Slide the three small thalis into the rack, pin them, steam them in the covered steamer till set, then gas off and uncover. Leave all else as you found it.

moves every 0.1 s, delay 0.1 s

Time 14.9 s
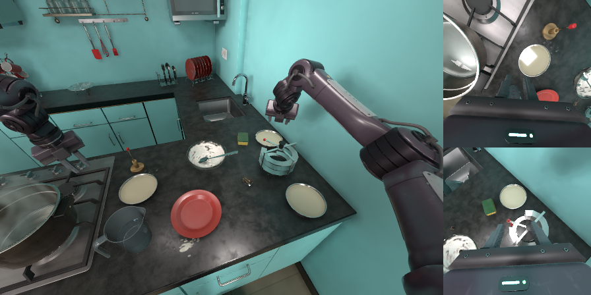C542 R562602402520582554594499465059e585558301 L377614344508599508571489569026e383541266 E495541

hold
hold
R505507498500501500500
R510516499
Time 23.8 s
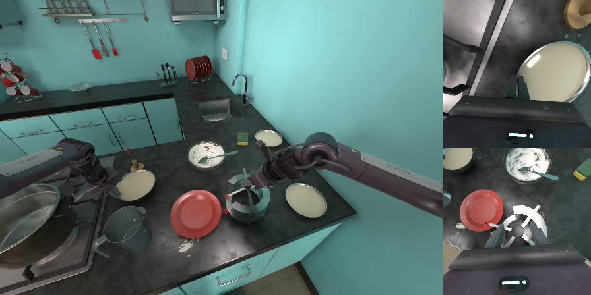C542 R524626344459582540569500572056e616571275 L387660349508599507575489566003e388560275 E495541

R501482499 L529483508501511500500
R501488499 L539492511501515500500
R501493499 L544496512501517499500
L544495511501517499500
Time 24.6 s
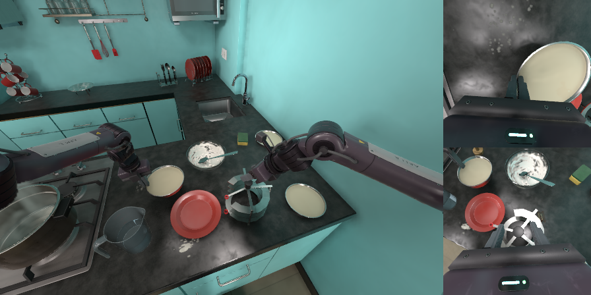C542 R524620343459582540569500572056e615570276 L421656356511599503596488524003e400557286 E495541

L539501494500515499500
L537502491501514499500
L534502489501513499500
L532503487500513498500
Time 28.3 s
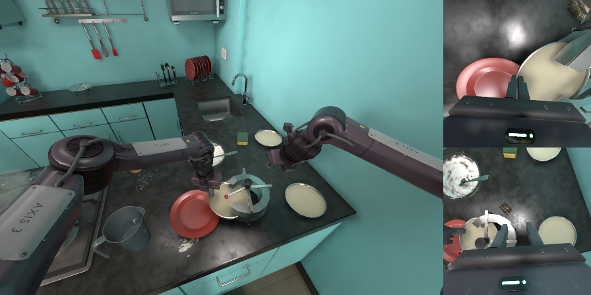C542 R553622355496589545600501506037e613563279 L491662347511599497596489474003e438561299 E495541

R521501506497517498500e493491510 L520498499
R521501506497517499500e491490510 L517498499
R521502506497517499495e492488510 L515498500
R521505505497517498500e491490511 L514498499
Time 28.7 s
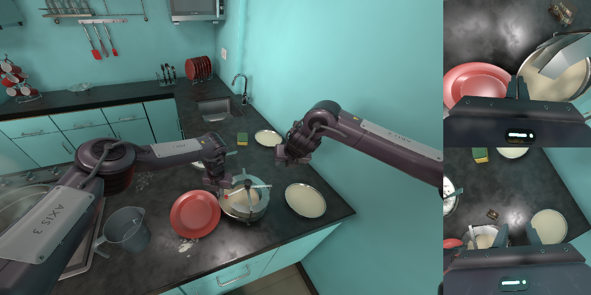C542 R562624359509591540598499479032e610559283 L500662347511599497596489474003e446563298 E495541

R520507505497517498500e489491512 L513498499
R518512505498517499500e489493511 L509498499
R517517504498517499497e488495512 L505502498500499500513
R515522503497517498500e484497514 Le509502498
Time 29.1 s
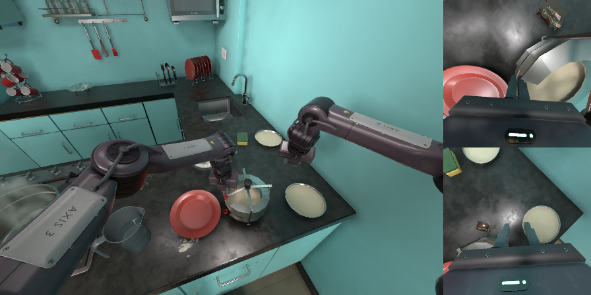C542 R572628362521592532589496454029e606555287 L505662348511599497596489474003e451563298 E495541

R514527502497517498500e481497516
R512534500497517499500e480499516 L498500498
R510537500497516499500e476500518 L498498498
R508534500498514499500e478507517 L498492498
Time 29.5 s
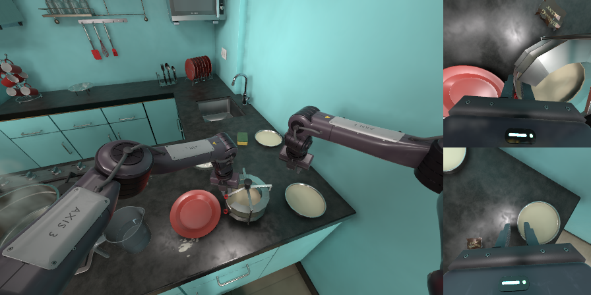C542 R578640363529593522576492435029e600554292 L506662348511599497596489475016e452563298 E495541

R506528499499511499497e482512512 L497486498
R505521498499508499500e485512509 L492479499
R503513498499506499500e489511506 L484474502
R500505498 L472472505501499500500
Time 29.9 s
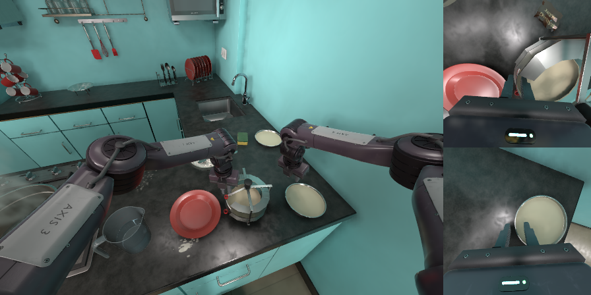C542 R581655363534593513562488422026e592559297 L504655348511599497596489475016e446557299 E495541

R499501498 L462473507502498500504
L455473508506496501500
R499498498500500500500 L451475508509493502507
R499498498 L450476508511491502500
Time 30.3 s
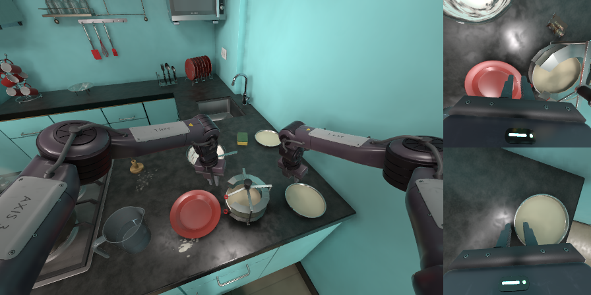C542 R581656363534593512560488421026e592559297 L489645352510599503597491478016e433551298 E495541

L450476509512491502503
L450477509512491502500
L450477509511490502503
L449479511511491502500
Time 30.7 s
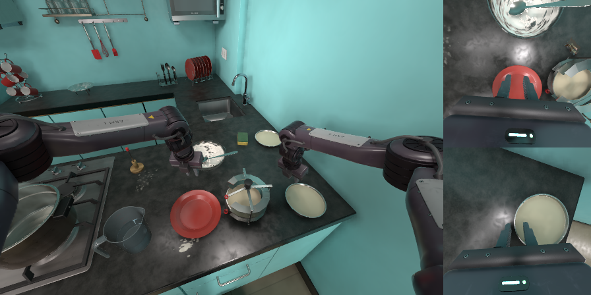C542 R582655363534593512560488421026e593559297 L467634356506597522599496490026e412544291 E495541

L448482513511491502500
L447487516511491502500
L448491519510492502503e481499485
L449497522509493502500
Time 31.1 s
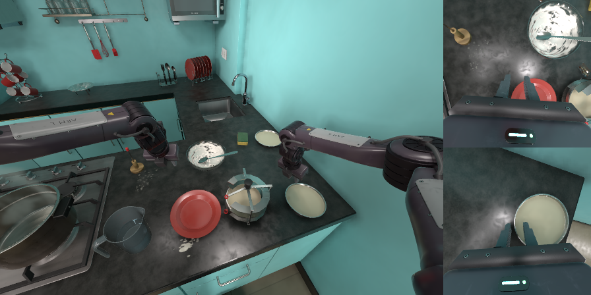C542 R582655363534593512560488421026e593560297 L442626364498592540600500506032e396542281 E495541

L450500524509493502500
L451503525509493502500
L452505526509493502500
L452506526509494502500
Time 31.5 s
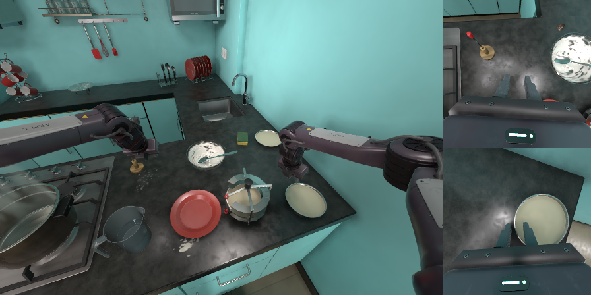C542 R582655363534593512560488421026e593559297 L420627376490585551599501517032e391545277 E495541

L452505526508494502503
L455505525508494501500e504510506
L459504523508494501504e506509507
L465503519507495501500
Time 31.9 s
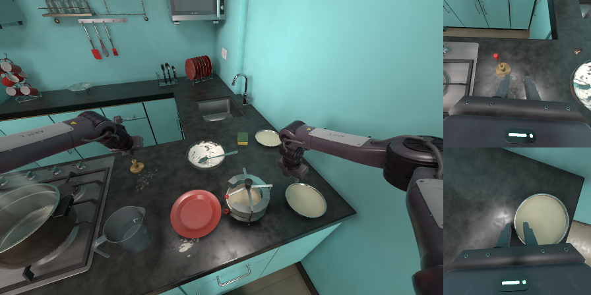C542 R582655363534593512560488421026e593559297 L401629386484579559597501525032e390548277 E495541

L473502515505497501500
L481501511504498501500
L487500506503498501500
L494499502
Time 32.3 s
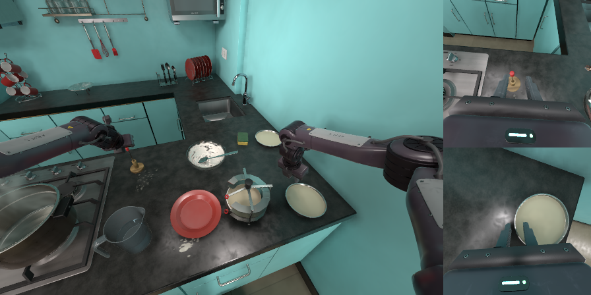C542 R582655363534593512560488421026e593559297 L388631394480574564595500530036e392552279 E495541

hold
hold
hold
hold
R501506499 L499505502
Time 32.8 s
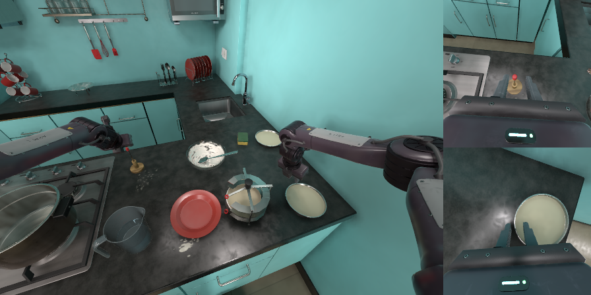C542 R582655363534593512560488421026e593559297 L386631395479573565595500531036e392552279 E495541

R501514499 L497512504
R501521499 L497515505
R501524499 L496515506
R500523499 L496514506
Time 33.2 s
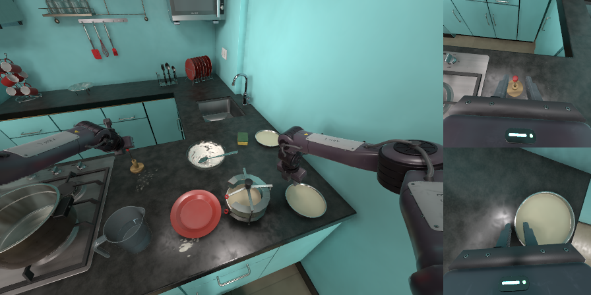C542 R582664363534593512560488421026e591564298 L384638398479573565595500531036e396557282 E495541

R500518499 L497511503500500500464
R500514498 L499505501
R501510498
R501505498
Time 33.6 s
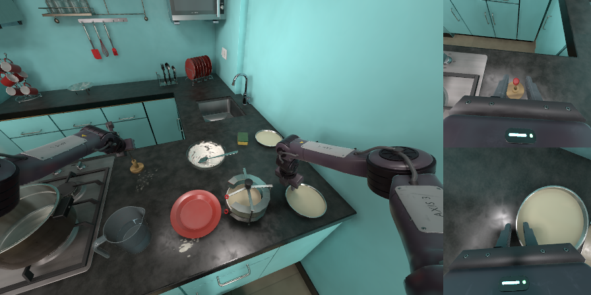C542 R582671363534593512560488421026e589567298 L384641400479573565595500531032e398560284 E495541

hold
hold
R500499499500500501474
hold
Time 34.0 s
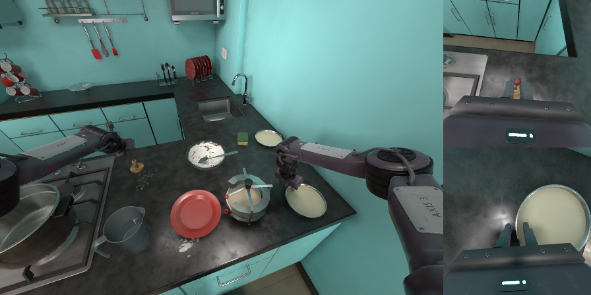C542 R582672363534593512560488421026e589568298 L384641400479573565595500531012e398560284 E495541

hold
hold
hold
hold
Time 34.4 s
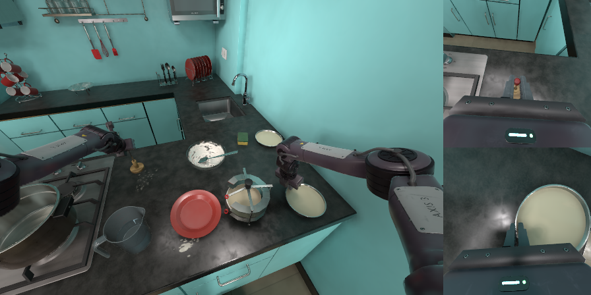C542 R582672363533594512560489421005e589568298 L384641400479573565595500531012e398560284 E495541

L500497498
L500491498
R500498499 L500483498
R500491498 L500473498
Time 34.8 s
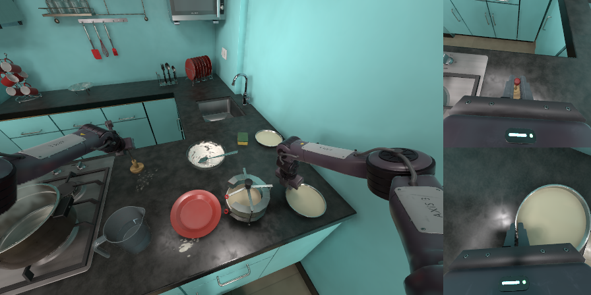C542 R582672363533594512560489421005e589568298 L383637400479573565595500531012e397558283 E495541

R501482498 L501467498
R501471498 L501463497
R500463498 L501463495
R500458498e500480502 L503460489
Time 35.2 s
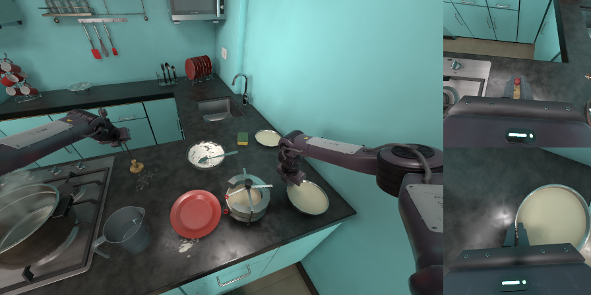C542 R582661363533594513560490421005e593562297 L384622399479573565595500531012e394550280 E495541

R500457498e501478501 L506457481
R500456498 L508456474
R500457497e496471501 L511458468e485479476
R500456498e493465502 L516464461500501500500e484482474
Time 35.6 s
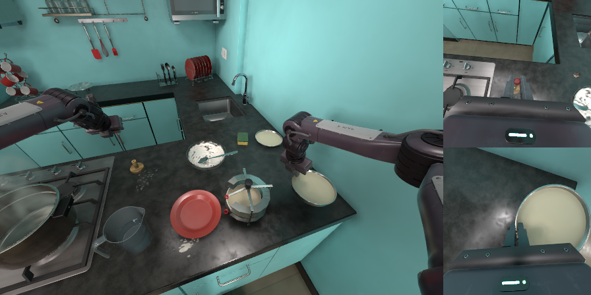C542 R582642363533594512561489421005e596551295 L387603389479573565595500531012e386540270 E495541

R499456498e490467501 L520474456500502500500e482489471
R491460496e486469502 L523483453500503499500
R482464494e481470503 L525489451499504499500
R471473491500501499500e474472506 L526491451499504500500
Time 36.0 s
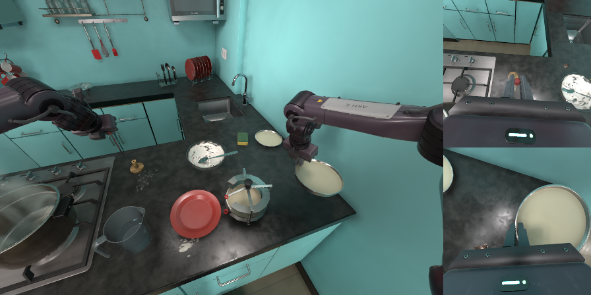C542 R578625362533594512560489421005e592536294 L397594369482573566596499527012e377538255 E495541

R463484488500502499500e470478508 L525492451499504500500
R459493487499502499500e466483510 L525492452500504500500
R458496487499502499500e467491511 L525492453500504500500
R458497488499502499500e465493510 L522492458499503500500
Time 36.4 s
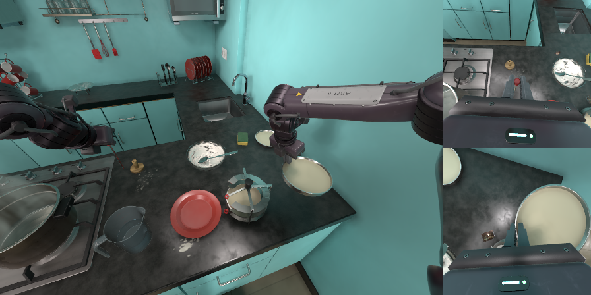C542 R560621358534593511557489419005e581528297 L408591348486572568598500521012e372540243 E495541

R459498487499502500500e465493508 L519494466499503499500
R462497488500502500500e467494506 L514496475
R467497489e468493504 L510497482499501500500
R475498492499501499500e473496503 L506498491
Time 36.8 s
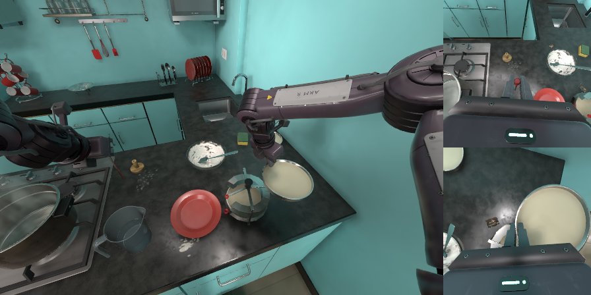C542 R543620353534593511555490417005e568524299 L414588337488573567598500518012e371542238 E495541

R484498494e481500503 L503499497
R494499496e490502502
R500499498499500500500e495502502
Re496502502
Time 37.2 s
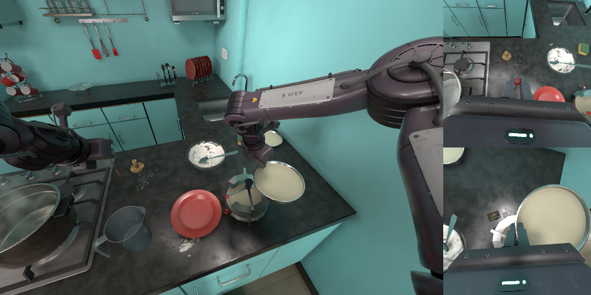C542 R539620352534593510554489417005e565523300 L415589336488573567598500518012e371542238 E495541

hold
hold
R500498498499500499500
hold
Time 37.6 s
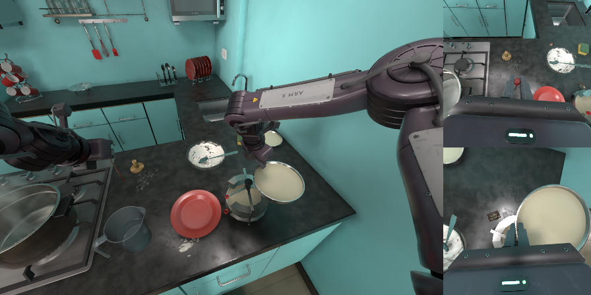C542 R538620352534593510554489417005e564524300 L415589336488573567598500517012e371542238 E495541

L500499499
hold
hold
hold
B500499502
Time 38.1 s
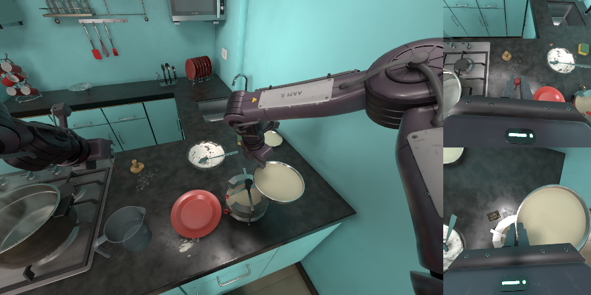C542 R538620352534593509554489417005e564524300 L415589336488573567598500517012e371542238 E495541

B499497510
B499493522
B498490533
B497487543
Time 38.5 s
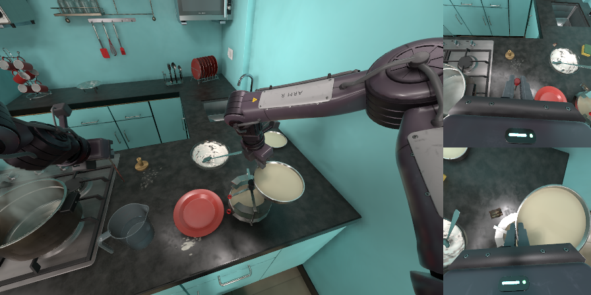C542 R538620352534593509554489417005e565524299 L415589336488573567598500518012e371542240 E495541

B497484551
B497481559
B497479566
B496477571
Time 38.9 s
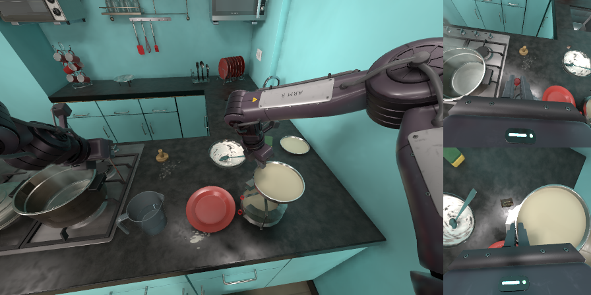C542 R538620352534593510554489417005e564524300 L415589336488573567598500517012e371542238 E495541

B496476574
B496476576
B497477576
B497477574
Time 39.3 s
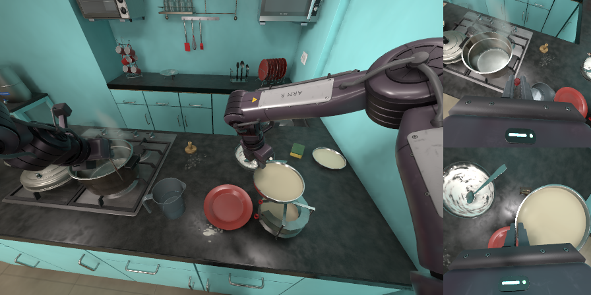C541 R538620352534593510554489417005e564524300 L415589336488573567598500517012e371542238 E495541

B497478570
B497480565
B497482558
B497484551
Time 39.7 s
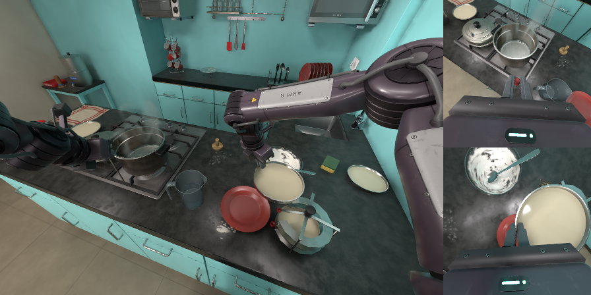C542 R538620352535593509554488417005e565524299 L415589337488573567598500517012e370542241 E495541

B497487542
B498490532
B499493521
B499497510
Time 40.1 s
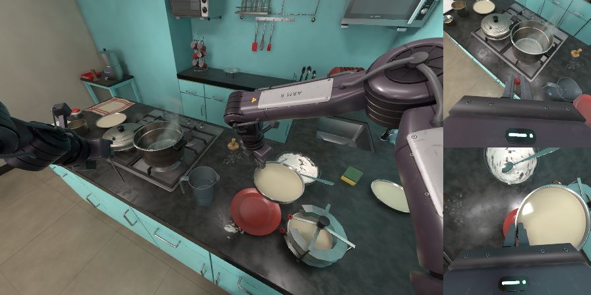C541 R538620352535593510554489417005e564524300 L415589337488573567598500517012e371542238 E495541

hold
hold
hold
hold
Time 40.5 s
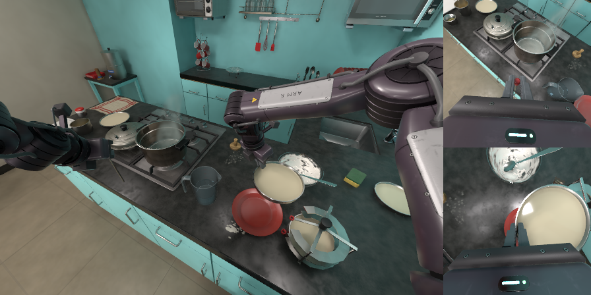C542 R538620352535593509554489417005e564524300 L415589336488573567598500517012e371542238 E495541

hold
hold
E489503
E464509
E431519
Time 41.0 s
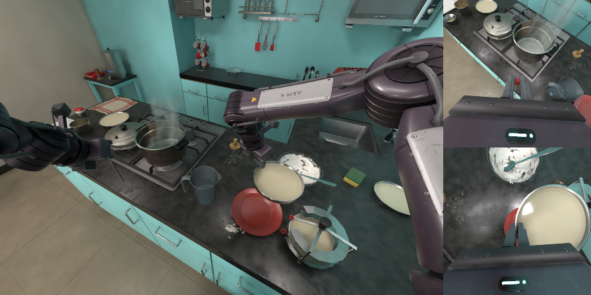C542 R537620353534593510555489417005e563524300 L413589336488573567598500518012e371542237 E495542

E400527
E380533
E374534
E385531
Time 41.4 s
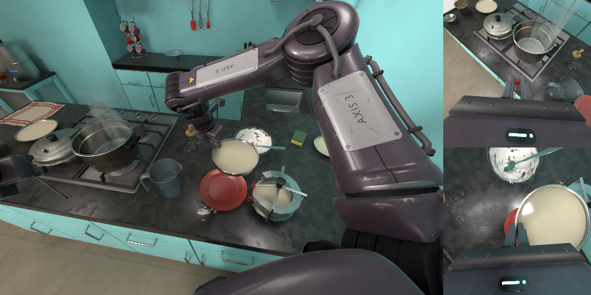C547 R488618359528593522581489443005e531521320 L379586298464573558585500553012e375539190 E473547

E411524
E446515
hold
hold
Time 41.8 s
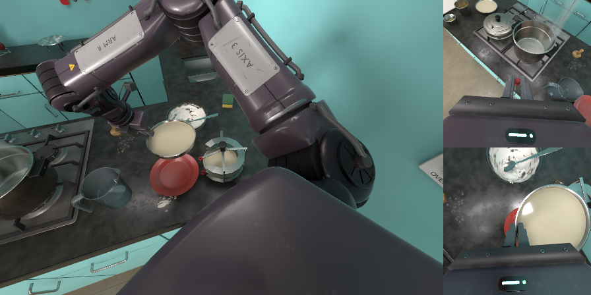C554 R434615343517593532598489482005e489518326 L360584243443573538555500584012e401537143 E449554

hold
hold
hold
hold
R501505499
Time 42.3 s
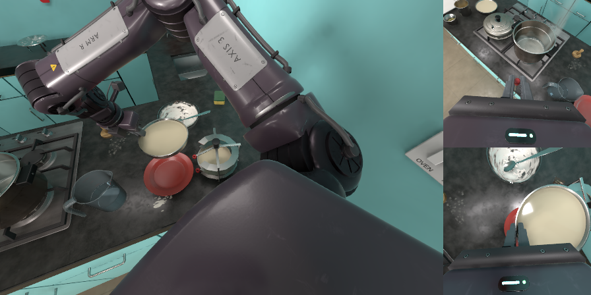C555 R430615341516593532598489485005e486518326 L360583238442573536552500585012e404537140 E447555

R501513499
R501521499
R501527499500499499500
R501530499
